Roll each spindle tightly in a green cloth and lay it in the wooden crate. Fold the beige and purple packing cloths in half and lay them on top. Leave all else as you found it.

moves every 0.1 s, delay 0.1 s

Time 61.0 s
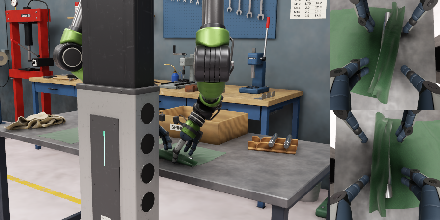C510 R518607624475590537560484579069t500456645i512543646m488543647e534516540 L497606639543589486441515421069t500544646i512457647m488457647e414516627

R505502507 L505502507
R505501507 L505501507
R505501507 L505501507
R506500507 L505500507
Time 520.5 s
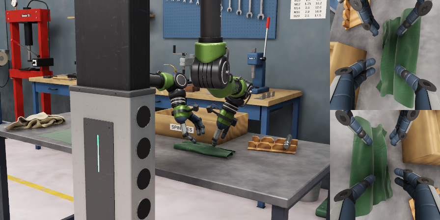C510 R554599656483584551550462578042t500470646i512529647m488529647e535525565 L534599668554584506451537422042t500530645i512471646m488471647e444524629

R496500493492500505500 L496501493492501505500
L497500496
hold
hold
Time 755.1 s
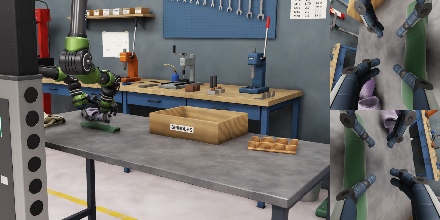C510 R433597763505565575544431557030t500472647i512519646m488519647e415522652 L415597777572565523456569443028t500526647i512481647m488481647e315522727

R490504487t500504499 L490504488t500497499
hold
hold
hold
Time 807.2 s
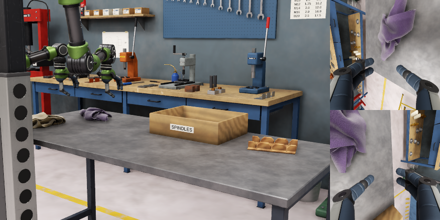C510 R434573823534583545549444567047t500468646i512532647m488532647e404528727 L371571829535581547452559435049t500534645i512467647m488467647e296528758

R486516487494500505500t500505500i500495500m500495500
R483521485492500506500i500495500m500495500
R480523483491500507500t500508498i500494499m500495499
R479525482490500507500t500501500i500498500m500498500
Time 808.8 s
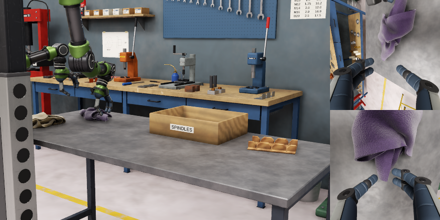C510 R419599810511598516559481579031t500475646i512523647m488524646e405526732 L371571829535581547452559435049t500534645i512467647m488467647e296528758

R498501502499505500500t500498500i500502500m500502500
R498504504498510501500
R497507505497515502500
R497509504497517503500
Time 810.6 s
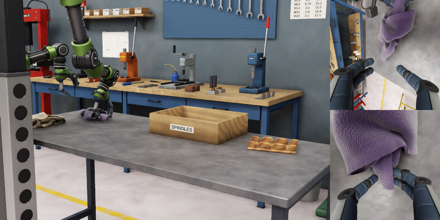C510 R418605812508600506577490563028t500477646i512522647m488523647e408523739 L371571829535581547452559435049t500534645i512467647m488467647e296528758

R498500497t500506500i500495500m500495500
R498500497t500506500i500495500m500495500
R498500497t500506500i500495500m500495500
R498499498t500506500i500494500m500495500
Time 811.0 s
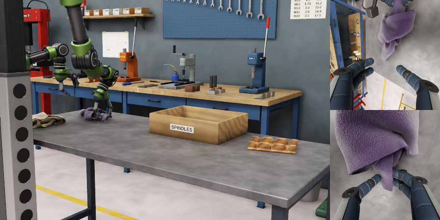C510 R417606811508600506577490563016t500484646i512517647m488517647e407524738 L371571829535581547452559435049t500534645i512467647m488467647e296528758

R498499498t500506500i500494500m500495500
R498499498t500506500i500494500m500495500
R498500497t500506500i500494500m500495500
Rt500507499i500493499m500495500
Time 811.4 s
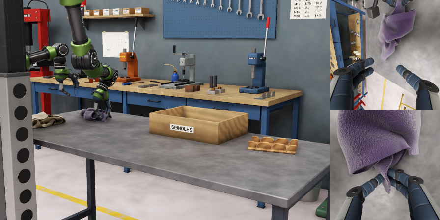C510 R417605811508600506577490563005t500490646i512512647m488512647e407524738 L371571829535581547452559435049t500534645i512467647m488467647e296528758

Rt500508499i500492499m500494500
R499499499t500503498i500496498m500493499
Rt500503498i500496498m500492499
Rm500492499
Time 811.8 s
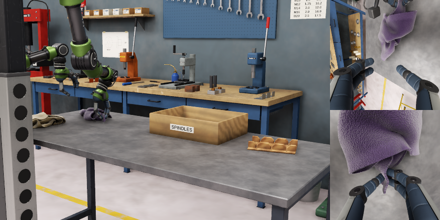C510 R416606811508600506577490563002t500491648i512511649m488510648e407524737 L371571829535581547452559435049t500534645i512467647m488467647e296528758

Rm500492498
Rt500514494i500489496m500491495
Rt500524488i500482492m500484491
Rt500531481i500476488m500478487
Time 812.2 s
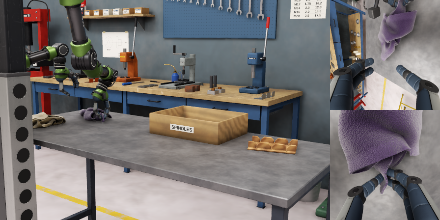C510 R416606811508600506577490563001t500490647i512511648m488506648e407524737 L371571829535581547452559435049t500534645i512467647m488467647e296528758

hold
Rt500529482
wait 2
R500496499501500499500
R500492498503500497500
R500487498505500495500
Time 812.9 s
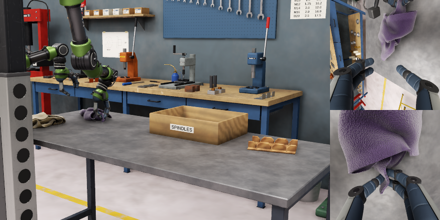C510 R416605811508600506577490563000t500492646i512510647m488506647e407524737 L371571829535581547452559435049t500534645i512467647m488467647e296528758

R500484497506500493500
R501482496506500493500
R501483496505500493500
Rt500528483
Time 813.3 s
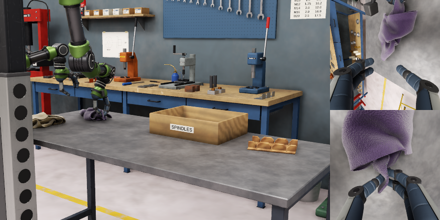C510 R417601810514598512576482562000t500492646i512510647m488506647e405526731 L371571829535581547452559435049t500534645i512467647m488467647e296528758

hold
hold
R500499500
hold
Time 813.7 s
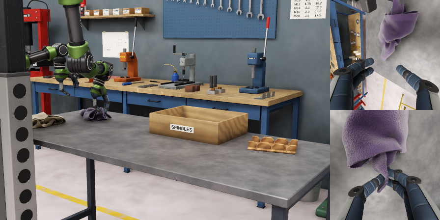C510 R417598810518597514575477562000t500492646i512510647m488506647e404527729 L371571829535581547452559435049t500534645i512467647m488467647e296528758

hold
R500497498 L500497499
R500490498e500491499 L500491499e500491500
R500483499e500483499 L500483499e500483500
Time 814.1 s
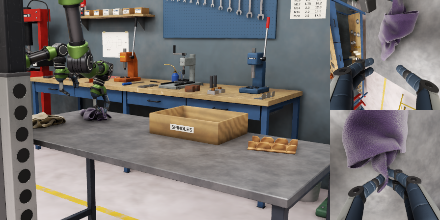C510 R417598810518597514575477562000t500492646i512510647m488506647e404527729 L371571829535581547452559435049t500534645i512467647m488467647e296528758

R500478499e500477500 L500478499e500477500
R499480499e500479500 L499480498e500479500
hold
hold
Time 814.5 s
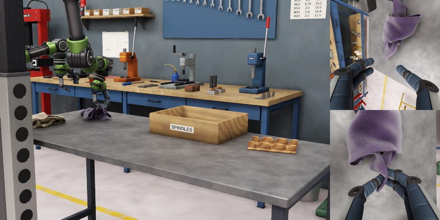C510 R417591810518597515575477561000t500492646i512510647m488506647e404521729 L371565829535581547452559435049t500534645i512467647m488467647e296523758

hold
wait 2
R501495499502499498500
R502490498504499496500 L500499499
R503484497507498492500
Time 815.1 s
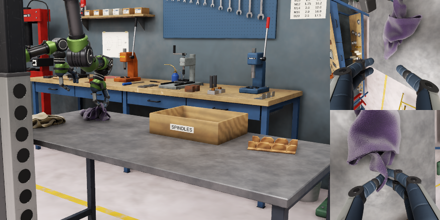C510 R417591810518597515575477562000t500492646i512510647m488506647e404520728 L371564829535581547452559435049t500534645i512467647m488467647e296521758

R504479496509497490500
R504474497511497487500
R505471496512496486500
R507468497513496485500
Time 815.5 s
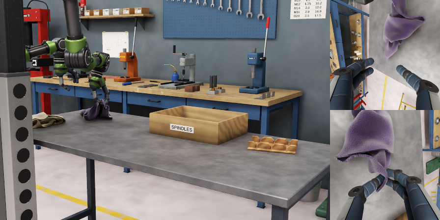C510 R418585809527593524571464561000t500492646i512510648m488506647e402522722 L371564829535581547452559435049t500534645i512467647m488467647e296521758

R508465498513496486500
R510459500513496487500
R511455501512496488500
R513451502511496489500
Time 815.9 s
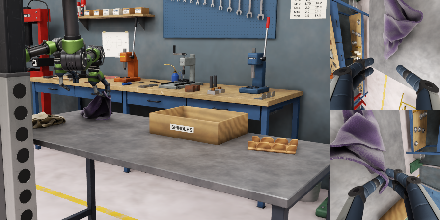C510 R421573809540584538561445557000t500493646i512510648m488505647e400523713 L371564829535581547452559435049t500534645i512467647m488467647e296521758

R514450503510496489500
R514450503510496489500
R514450504510496489500
R515450505511496490500
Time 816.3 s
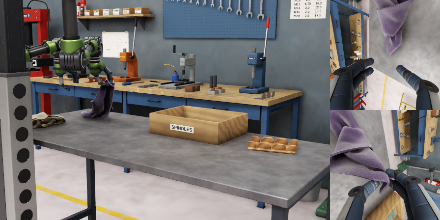C510 R426557811547573549551432553000t500493646i512510648m488505647e400523709 L371564829535581547452559435049t500534645i512467647m488467647e296521758

R516450505510495491500
R517451506510495492500
R517451507509496492500
R518451508509496492500
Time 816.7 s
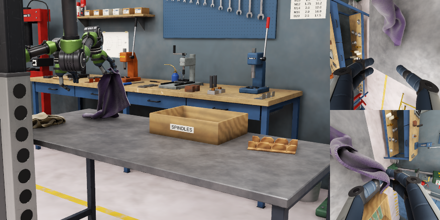C510 R431541813551562560541421547000t500493645i512510648m488505647e400523708 L371564829535581547452559435049t500534645i512467647m488467647e296521758

R518451508509496492500
R517451508510496492500
R515451508510496492500
R513450507511498492500
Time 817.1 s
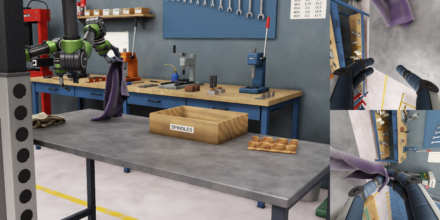C510 R437525816553551568532414540000t500493645i512510648m488505647e400523711 L371564829535581547452559435049t500534645i512467647m488467647e296521758

R511449506511499491500
R509452504511500491500
R507456503510500492500
R506464502508500494500
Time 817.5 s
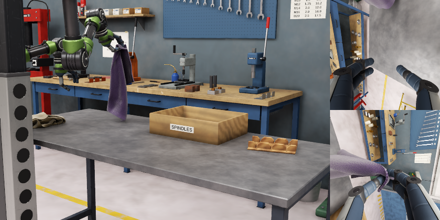C510 R441509819555537574523407530000t500494645i512510648m488505647e401523714 L371564829535581547452559435049t500534645i512467647m488467647e296521758

R504472502507500495500
R503483501
R501491500
hold
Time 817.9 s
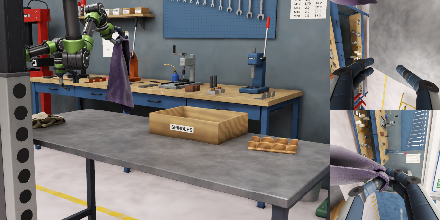C510 R443499820557529577517404523000t500494645i512511648m488506647e402522717 L371564829535581547452559435049t500534645i512467647m488467647e296521758

hold
hold
hold
hold
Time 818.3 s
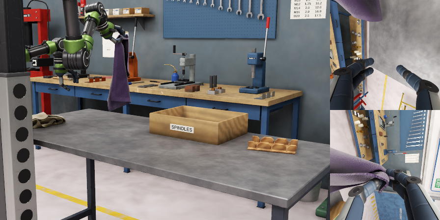C510 R443498820557527577516404522000t500494645i512511648m488506647e402522717 L371564829535581547452559435049t500534645i512467647m488467647e296521758

hold
hold
hold
hold
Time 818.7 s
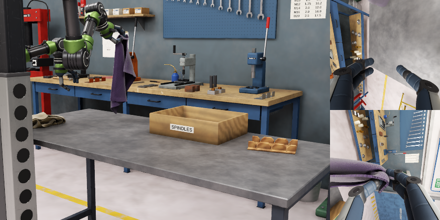C510 R443498820558527577516404522000t500494645i512511648m488506647e402522717 L371564829535581547452559435049t500534645i512467647m488467647e296521758

hold
hold
hold
hold
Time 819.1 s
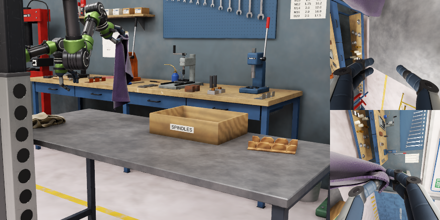C510 R443498820558527577516404522000t500494645i512511648m488506647e402522717 L371564829535581547452559435049t500534645i512467647m488467647e296521758

hold
hold
hold
hold
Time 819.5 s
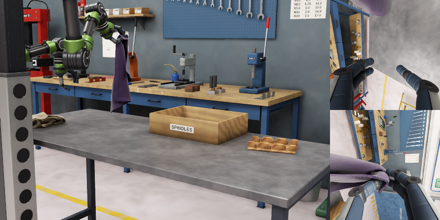C510 R443498820557527577516404522000t500494645i512511648m488506647e402522717 L371564829535581547452559435049t500534645i512467647m488467647e296521758

hold
hold
hold
hold
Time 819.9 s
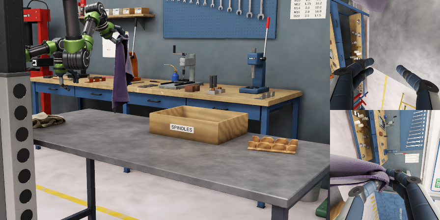C510 R443498820557527577516404522000t500494645i512511648m488506647e402522717 L371564829535581547452559435049t500534645i512467647m488467647e296521758

hold
hold
hold
hold
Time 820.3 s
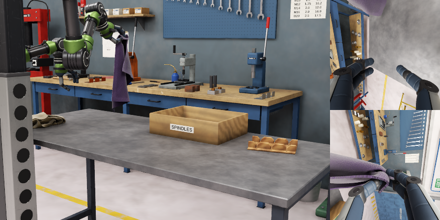C510 R443498820557527577516404522000t500494645i512511648m488506647e402522717 L371564829535581547452559435049t500534645i512467647m488467647e296521758

hold
hold
hold
hold
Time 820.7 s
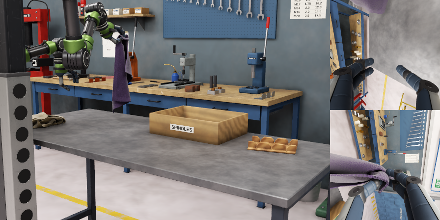C510 R443498820557527577516404522000t500494645i512511648m488506647e402522717 L371564829535581547452559435049t500534645i512467647m488467647e296521758

hold
hold
hold
hold
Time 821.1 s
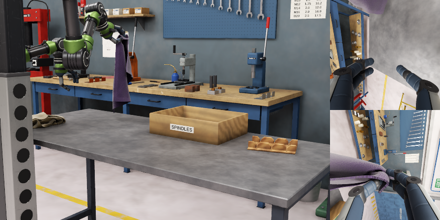C510 R443498820557527577516404522000t500494645i512511648m488506647e402522717 L371564829535581547452559435049t500534645i512467647m488467647e296521758

hold
hold
hold
hold
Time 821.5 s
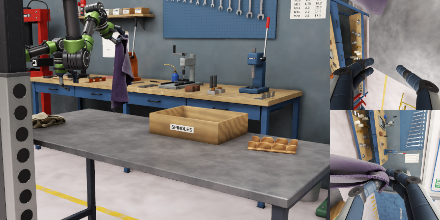C510 R443498820557527577516404522000t500494645i512511648m488506647e402522717 L371564829535581547452559435049t500534645i512467647m488467647e296521758

hold
hold
hold
hold
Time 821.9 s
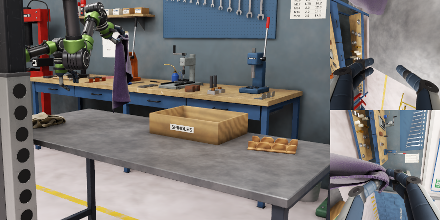C510 R443498820557527577516404522000t500494645i512511648m488506647e402522717 L371564829535581547452559435049t500534645i512467647m488467647e296521758

hold
hold
hold
hold
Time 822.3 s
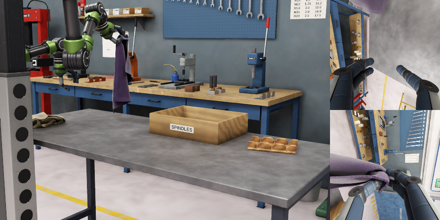C510 R443498820557527577516404522000t500494645i512511648m488506647e402522717 L371564829535581547452559435049t500534645i512467647m488467647e296521758

hold
hold
hold
hold
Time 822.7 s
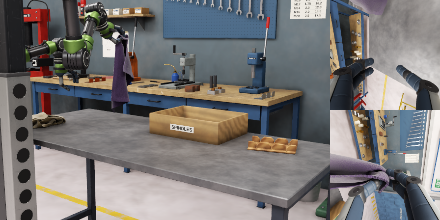C510 R443498820557527577516404522000t500494645i512511648m488506647e402522717 L371564829535581547452559435049t500534645i512467647m488467647e296521758

hold
hold
hold
hold
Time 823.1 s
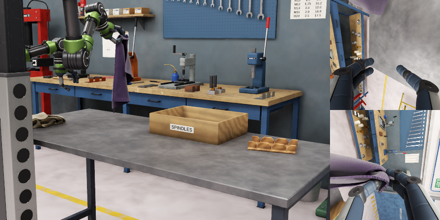C510 R443498820557527577516404522000t500494645i512511648m488506647e402522717 L371564829535581547452559435049t500534645i512467647m488467647e296521758

hold
hold
hold
hold
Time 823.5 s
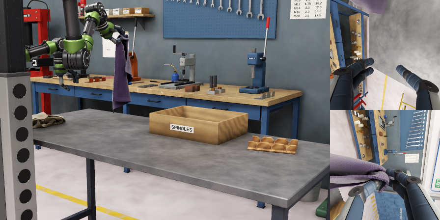C510 R443498820557527577516404522000t500494645i512511648m488506647e402522717 L371564829535581547452559435049t500534645i512467647m488467647e296521758

hold
hold
hold
hold
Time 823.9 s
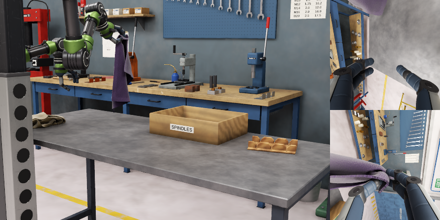C510 R443498820557527577516404522000t500494645i512511648m488506647e402522717 L371564829535581547452559435049t500534645i512467647m488467647e296521758

hold
hold
hold
hold
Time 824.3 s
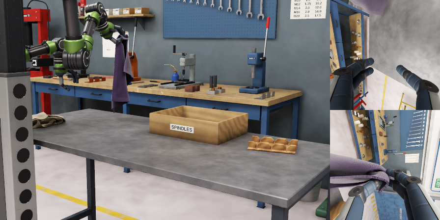C510 R443498820557527577516404522000t500494645i512511648m488506647e402522717 L371564829535581547452559435049t500534645i512467647m488467647e296521758

hold
hold
hold
hold
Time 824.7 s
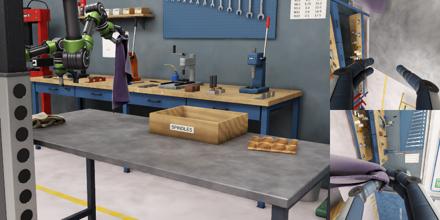C510 R443498820557527577516404522000t500494645i512511648m488506647e402522717 L371564829535581547452559435049t500534645i512467647m488467647e296521758

hold
hold
hold
hold
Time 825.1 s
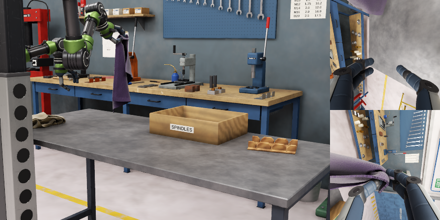C510 R443498820557527577516404522000t500494645i512511648m488506647e402522717 L371564829535581547452559435049t500534645i512467647m488467647e296521758

hold
hold
hold
hold
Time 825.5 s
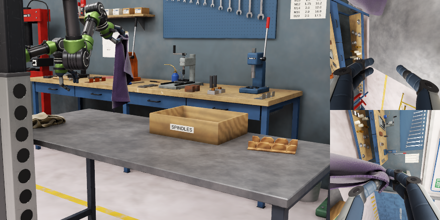C510 R443498820557527577516404522000t500494645i512511648m488506647e402522717 L371564829535581547452559435049t500534645i512467647m488467647e296521758

hold
hold
hold
hold
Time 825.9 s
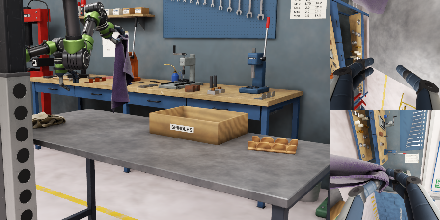C510 R443498820557527577516404522000t500494645i512511648m488506647e402522717 L371564829535581547452559435049t500534645i512467647m488467647e296521758

hold
hold
hold
hold
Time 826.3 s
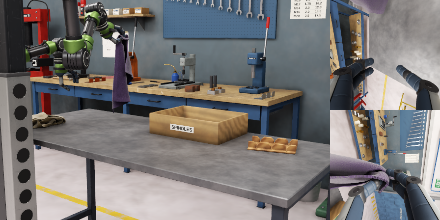C510 R443498820557527577516404522000t500494645i512511648m488506647e402522717 L371564829535581547452559435049t500534645i512467647m488467647e296521758

hold
hold
hold
hold
